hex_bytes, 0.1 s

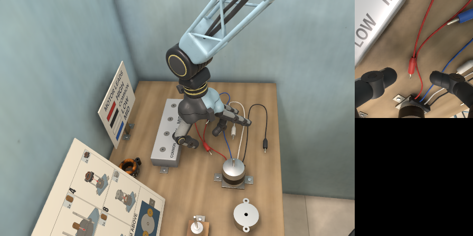R -9 687 529, 7 99 -10, 87 -1 49, 48, tips 0 -37 161, 30 125 157, 0 34 162, -30 125 157. Camera 725, -10 74 67, 99 13 0

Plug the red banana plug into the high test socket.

805801817800800800C658008008008008008008007D97F3800800800
